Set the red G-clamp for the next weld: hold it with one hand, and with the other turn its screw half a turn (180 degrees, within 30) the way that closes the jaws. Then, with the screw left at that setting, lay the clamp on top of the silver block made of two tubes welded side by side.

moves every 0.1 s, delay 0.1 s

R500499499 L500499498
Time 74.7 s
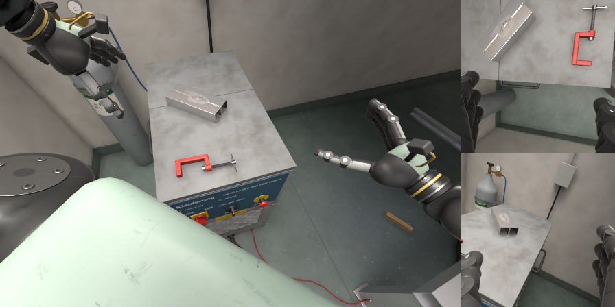C556 R566582318448510585576460551126t500425645i523574647m500574647r477574647e594626206 L435569342523591534524528407126t500576645i523426647m500426647r477426647e371515261

Li500498499r500498499
Li500490495r500490495
R501500498 Li500486493r500486493
Li500480489r500480489
L501499499i500484491r500484491
Li500487491r500487491
Li500491492r500491492
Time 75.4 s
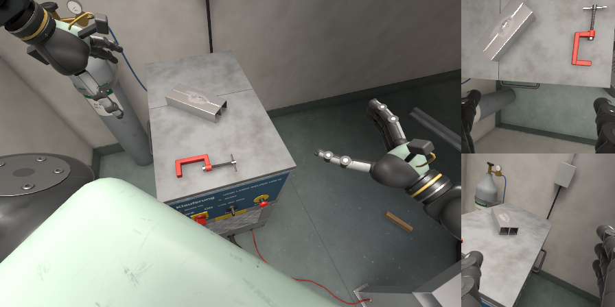C556 R566582318448510585576460551126t500425645i523574647m500574647r477574647e594626205 L435569342523591534524528407126t500576645i523407637m500426647r477407637e371515261

hold
hold
R499499499503499497500t500503500i500496500m500496500r500496500 L505504497500500499500t500496500m500504500
R497500500506497491500t500507500i500493500m500493500r500493500 L514511496499500497500t500493500m500508500
R495501502509496486500t500510500i500490500m500490500r500490500 L521519496497501495500t500490500i500499500m500510500r500499500
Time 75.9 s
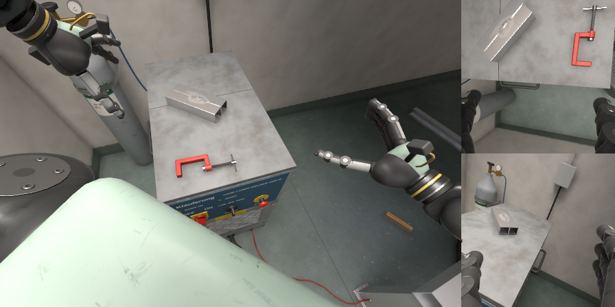C556 R566582318448509585575457551126t500425645i523573647m500573647r477573647e594626206 L436570342523591534524528407126t500575645i523398629m500427647r477398629e371515262

R494502503512494482500t500511500i500490500m500490500r500490500 L525527496497501494500t500489500m500510500
R494502503512494483500t500509500i500489500m500489500r500489500 L522528496497501494500t500490500m500510500
R495501502510496486500t500507500i500489500m500489500r500489500 L517523495498501495500t500492500m500511500
R496500500508497489500t500506499i500489499m500489499r500489499 L512519495499500496500t500494500m500511500e495520510
R497501499508497490500t500506499i500489499m500489499r500489499 L510518495498500496500t500494500m500511500e493539520
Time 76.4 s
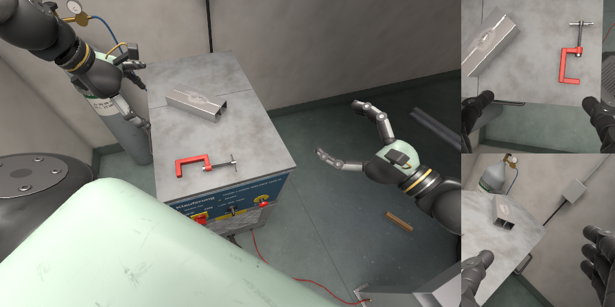C556 R563583320443509582556431546103t500438646i523559647m500559647r477559647e596625207 L447582341532590528525521405103t500562646i523397629m500441647r477397629e369521268

R497501500507497491500t500507500i500489500m500489500r500489500 L509516497498500496500t500494499m500511500e494549524
R498501501505498493500t500508499i500489500m500489500r500489500 L506512499498500497500t500493499m500511500e497544521
R499500501503498496500t500509499i500488500m500488500r500488500 L504508498499500498500t500492499m500512500e501539517
R499499499502499497500t500510500i500488500m500488500r500488500 L505505497t500492500m500512500e502535518
R500499498502499497500t500510500i500488500m500488500r500488500 L506503497500501500500t500491500m500512500e504527519
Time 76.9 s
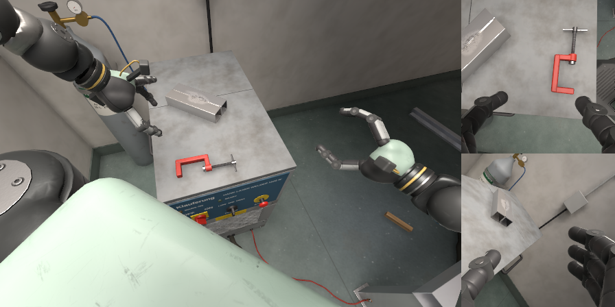C556 R561584321440509580541417539076t500448645i523541646m500541646r477541646e597625208 L452591340538589526526516405076t500552645i523397629m500459647r477397629e367544278

R500500498503499497500t500510500i500495500m500495500r500495500 L505503499t500491500m500511500e504516513
R499500499503499497500t500510500i500495500m500495500r500495500 L503505499499501499500t500491500m500505500e502510506
R499500499502499498500t500510500i500496500m500496500r500496500 L503505498t500491500m500505500e502511504
R499500499502499498500t500511500 L503504498t500490500e502508505
R499500499502499497500t500503500i500498500m500498500r500498500 L503505498500500499500t500489500e501506502
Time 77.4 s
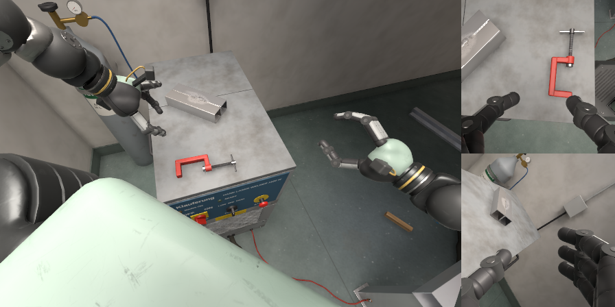C556 R560584321439508579535414536052t500461645i523530647m500530647r477530647e597625208 L453594339540589524525515404052t500541645i523397629m500471647r477397629e368554283

R499499499503499497500 L504505498499500499500t500499499m500503499e501505502
R499500499503499497500t500502500 L504505498499500499500t500493498i500502502m500513496r500502502e501506502
R500500500502499497500t500505500 L503505498t500498500i500501500m500500499r500501500e501509501
R500499500502499497500t500509498i500496499m500496499r500496499 L503505498500500499500t500496501m500498501e501509500
R499499499503499497500t500501500i500499500m500499500r500499500 L504504498500500499500t500496501i500499499r500499499e501507501
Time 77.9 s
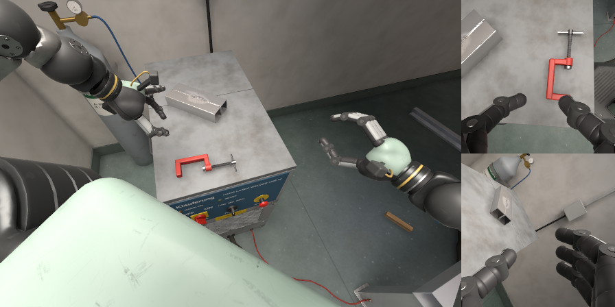C556 R560584322438508578530410533045t500466645i523528647m500528647r477528647e597624209 L455597339541588523525514404034t500532644i523398630m500480645r477398630e369558284

R498500499505498494500t500502500 L507511497499500498500t500497500i500498498m500503500r500498498
R496501501511496487500i500502501m500502501r500502501 L513526496497501495500m500498500e497499491
R494502503517494481500 L517539496496501493500t500498500i500496496r500496496e496494488
R492503504519493479500i500501500m500501500r500501500 L517544497496501493500t500499500i500496496r500496496
R492503504519493479500 L516544498496501493500
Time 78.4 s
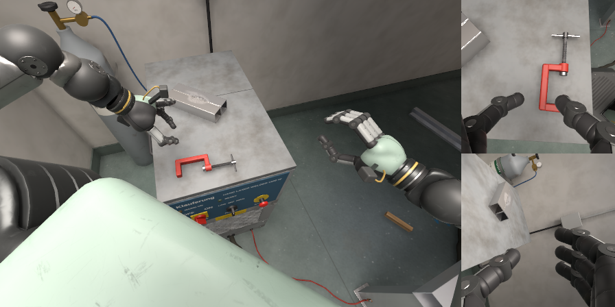C556 R557585323435508576510402518040t500470645i523528647m500528647r477528647e598624210 L461608338547586519525508403036t500529645i523401632m500475646r477401632e368558282

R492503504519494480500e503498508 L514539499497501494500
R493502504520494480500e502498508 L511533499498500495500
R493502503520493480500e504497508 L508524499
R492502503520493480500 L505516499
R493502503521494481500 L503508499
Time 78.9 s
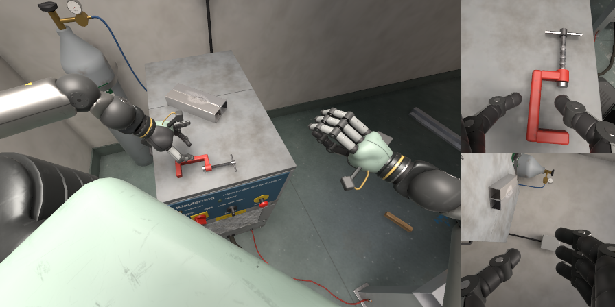C556 R553586325430507571475405484040t500470645i523528647m500528647r477528647e600622213 L467627338555582513524500403037t500528645i523401632m500473646r477401632e368557284

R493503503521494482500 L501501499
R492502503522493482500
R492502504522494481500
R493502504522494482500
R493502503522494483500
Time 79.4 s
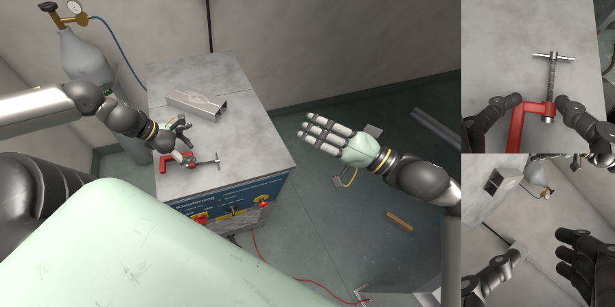C556 R548588328423506564448437442040t500470645i523528647m500528647r477528647e603620217 L468631338556582514524500403037t500528645i523401632m500473646r477401632e369557285

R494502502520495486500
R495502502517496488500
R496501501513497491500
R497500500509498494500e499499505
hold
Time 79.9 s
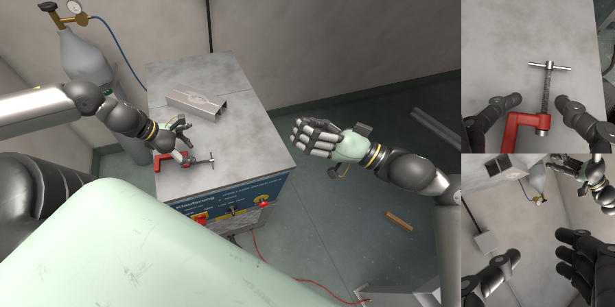C556 R545590330419504558443476422040t500470645i523528647m500528647r477528647e606618220 L468631338556582514524500403037t500528645i523401632m500473646r477401632e369557285

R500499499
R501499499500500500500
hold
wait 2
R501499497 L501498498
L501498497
